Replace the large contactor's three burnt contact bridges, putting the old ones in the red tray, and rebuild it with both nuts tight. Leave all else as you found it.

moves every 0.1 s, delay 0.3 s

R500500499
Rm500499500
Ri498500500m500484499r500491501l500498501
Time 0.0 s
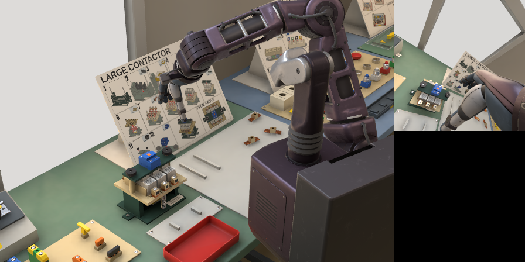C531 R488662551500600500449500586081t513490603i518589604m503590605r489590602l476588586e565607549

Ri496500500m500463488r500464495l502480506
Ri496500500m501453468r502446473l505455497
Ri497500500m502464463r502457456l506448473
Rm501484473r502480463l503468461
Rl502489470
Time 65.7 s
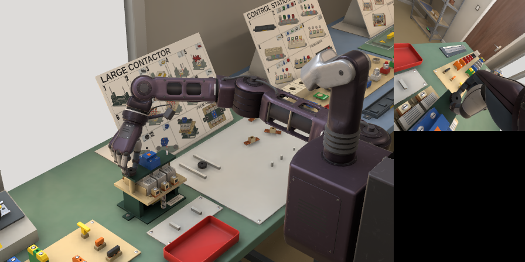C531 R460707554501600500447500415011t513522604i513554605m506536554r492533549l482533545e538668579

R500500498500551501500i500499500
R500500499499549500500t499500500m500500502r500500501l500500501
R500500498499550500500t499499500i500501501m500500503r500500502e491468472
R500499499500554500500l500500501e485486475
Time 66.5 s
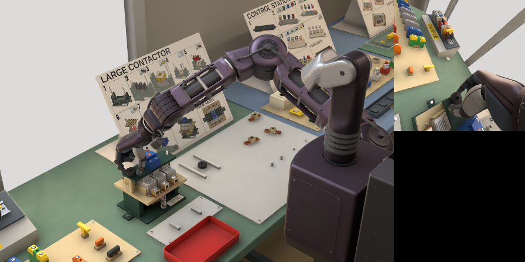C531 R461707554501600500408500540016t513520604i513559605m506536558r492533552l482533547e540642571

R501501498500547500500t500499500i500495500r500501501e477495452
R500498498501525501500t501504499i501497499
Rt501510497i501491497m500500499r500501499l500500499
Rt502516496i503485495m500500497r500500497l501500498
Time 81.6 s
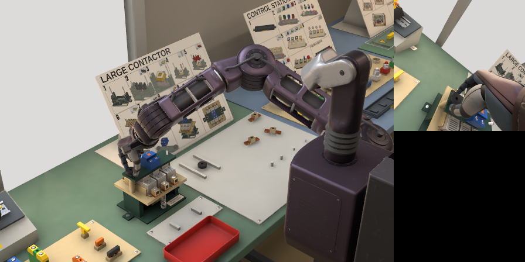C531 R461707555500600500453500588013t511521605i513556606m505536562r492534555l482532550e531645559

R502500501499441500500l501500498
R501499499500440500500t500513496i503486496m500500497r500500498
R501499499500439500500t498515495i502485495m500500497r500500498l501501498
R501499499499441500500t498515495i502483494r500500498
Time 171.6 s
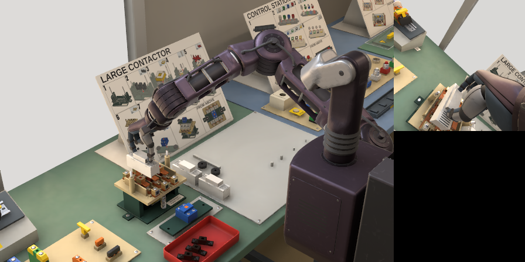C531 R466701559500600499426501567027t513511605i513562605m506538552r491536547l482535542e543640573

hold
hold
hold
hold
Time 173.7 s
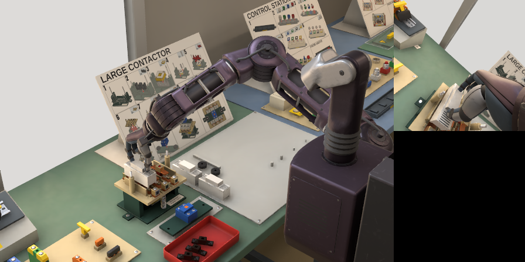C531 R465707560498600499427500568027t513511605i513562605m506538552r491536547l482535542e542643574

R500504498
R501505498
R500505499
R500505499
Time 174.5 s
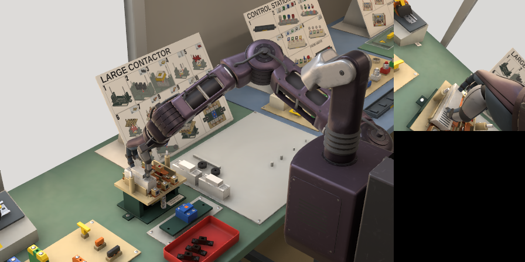C531 R465711560498600499427500568027t513511605i513562605m506538552r491536547l482535542e541645574

hold
Rt502515498i502486497
Rt501505500i501495500
Rt500499500i500501500
Rt499497500i499503500
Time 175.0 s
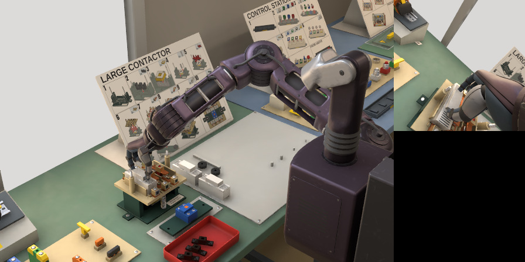C531 R465712560498600499427500568027t513511605i513562605m506538552r491536547l482535542e541646574

Rt500495500i500505500
Rt500491500i500511500m500499504r500500503l500499503
Rt500495500i500509500m500498506r500499503
Rt500499500m500499507r500498506l501498505
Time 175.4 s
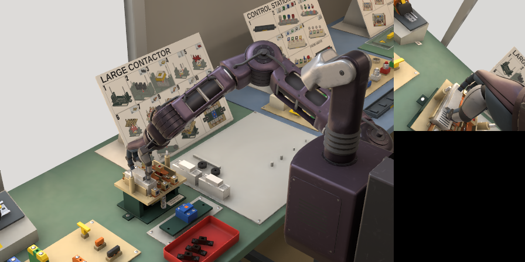C531 R465712560498600499427500568030t513509605i513564605m506538552r491536547l482535542e541646574

R500499499i500501500m500500505r500499503l500499502
R500493499m500500504l501498503
R501485498r500500502l501499502
R505479500e508486500
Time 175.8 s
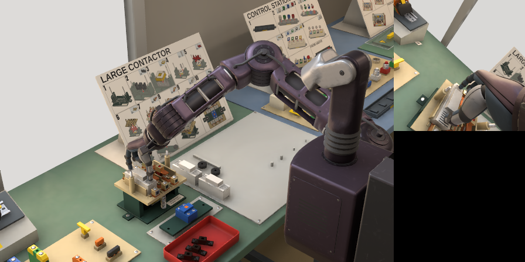C531 R465712560498600499427500568040t513503605i512574606m506536559r491534551l482533546e541646574

R511477502l500500501e513484503
R527480507r500500502l500500501e525482512
R544486513e538482521
R559494518500500499500m500500501
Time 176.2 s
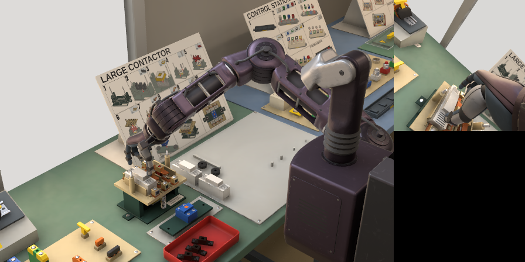C531 R466706560498600499427499568039t513504605i512574606m506536562r491534554l482532549e544641574

R566501520l500501501
R567510520501500498500
R565519519e552505526
R554531516e540514523
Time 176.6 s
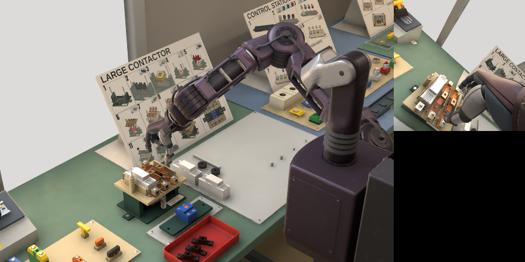C531 R481702565498600499427499568039t513504605i512574606m506536562r491534555l482532549e556636581

R541540511e525522520
R524540506e509524514
R511532502e499519509
R503518500
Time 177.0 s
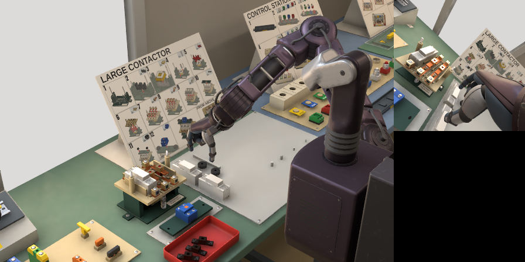C531 R508710573499600500426499568039t513504605i512574606m506536563r491534555l482533550e578641594

R500507499
hold
hold
hold
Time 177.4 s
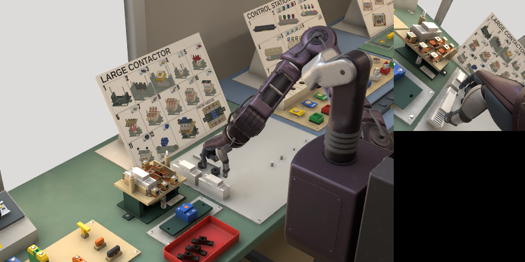C531 R513722574500600500426500568039t513504605i512574606m506536563r491534555l482533550e577646596

R499506499501499500500
R499514500t500504500i500496500
R499518500500499500500t500510500i500490500
R500516500t500510500i500490500
R500510499t500502500i500498500
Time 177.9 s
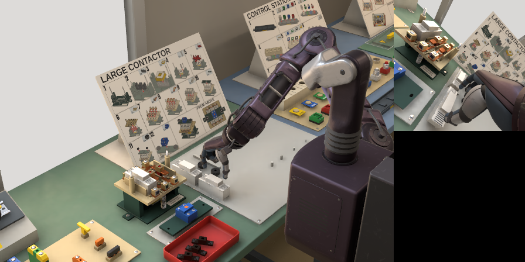C531 R513722575500600500426500567039t513504605i512574606m506536563r491534555l482533550e577647596

Rt500507499i501493499m500500498r500500499l501500498
Rt501514498i502486498m500500497r500500497
Rt501517497i502483497
Rm500500497l501500498
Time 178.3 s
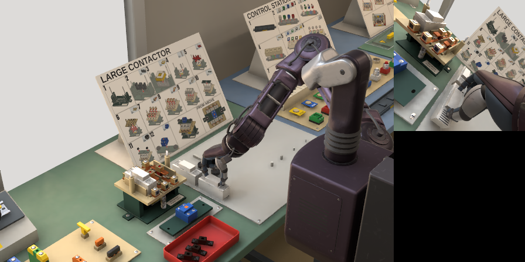C531 R513729575500600500426500567028t513511605i512567606m506536563r491534555l482533550e575651598

Rt501519496i501481496m500500497r500500498
Rr500500498l500500498
Rm500500497r500500498l500500498
hold
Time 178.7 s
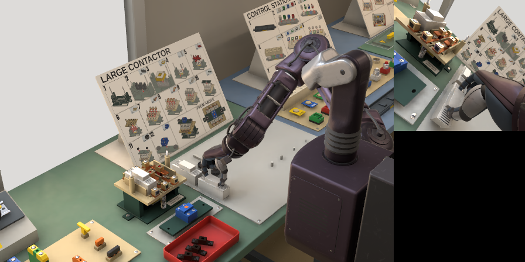C531 R513729575500600500426500567025t513514605i513565605m506536558r491534552l483533547e575651598

Ri503481496m500500497r500500498l500500498
hold
R500494499
R500485498m500501499r500501498l500501499
R499469498e510477493
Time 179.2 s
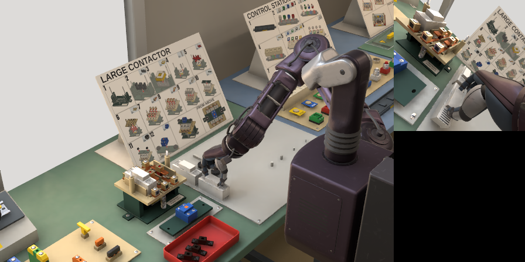C531 R513729575500600500426500567025t513514604i512565605m506536555r492534550l482533545e575651598

R497451498e514467488
R491438496e514461484
R483433494m500501499r500501499l500501499e509462481
R473440492e495468479
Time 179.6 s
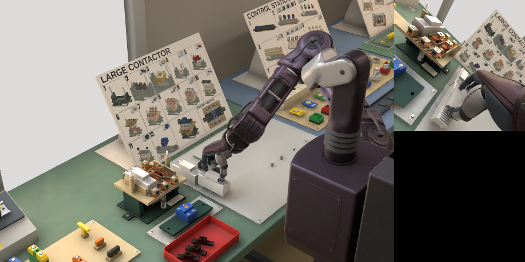C531 R512721575500600500426500567025t513514604i513565605m506537553r492534548l482534544e579644595

R462453490
R451475488
R441495486
R438511485
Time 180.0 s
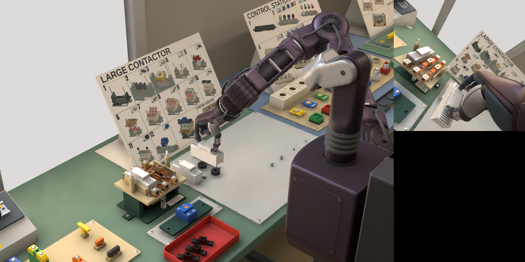C531 R506698573500600500426500567025t513514604i513565605m506538553r492535547l481535543e580633589

R441522485e445517479
R454526488500500501500e456519482
R474526493e473517490
R490520497e487512497
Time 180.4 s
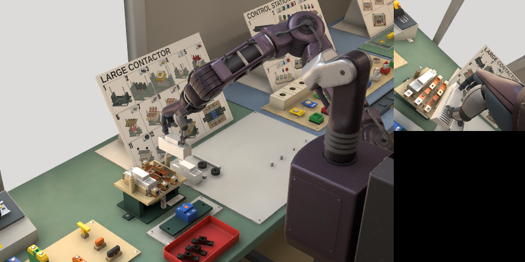C531 R481695568501600500426500567025t513514604i513565605m506538552r492535547l481535543e556634579

hold
hold
R500500499
hold
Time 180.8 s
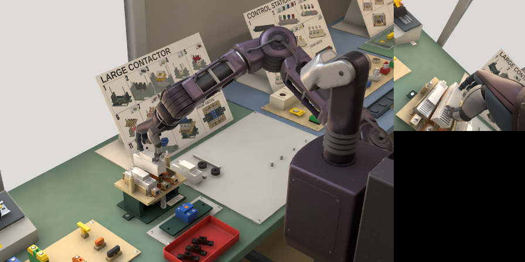C531 R471704566500600500426500567025t513514604i513565605m506538552r492535547l481535543e548638577

R500500499
hold
hold
R501500499500501501500
R501501499499502501500
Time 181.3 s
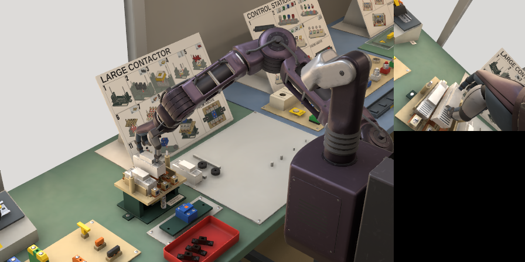C531 R471704566500600500426500567025t513514604i513565605m506538552r492535547l481535543e548639577

R501502500
R501504500
R501505499
R500505498e499506504
R500505498e499509505
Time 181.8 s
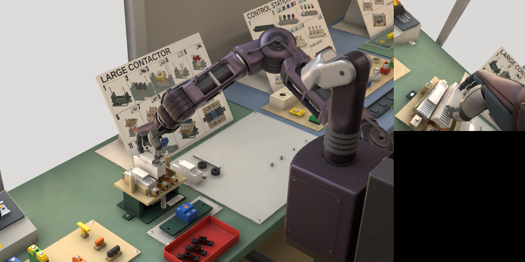C531 R472705566499600499427500568025t513514604i513565605m506538552r492535547l481535543e548639577

R500505499e499510506
R501505499e499508504
R500504499
R500505498
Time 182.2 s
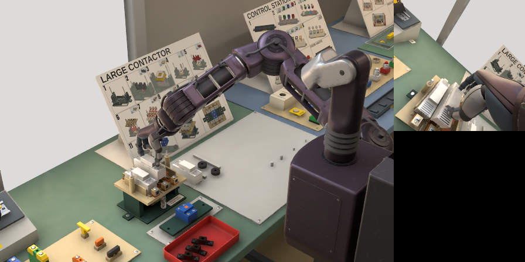C531 R472707566499600499427500568025t513514604i513565605m506538552r492535547l481535543e548642579

R500505499
R500505499
R500505499
R500505498t502519496r500501500
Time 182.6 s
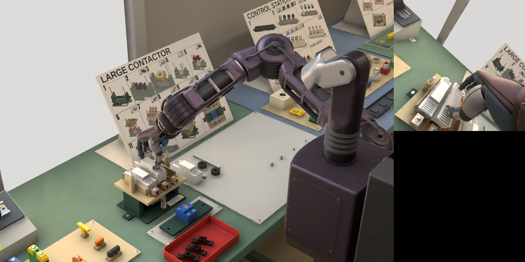C531 R472709566499600499427500568025t513514604i513565605m506538552r492535547l481535543e547644580

R501505498
R501504498
R500502499
R500500499
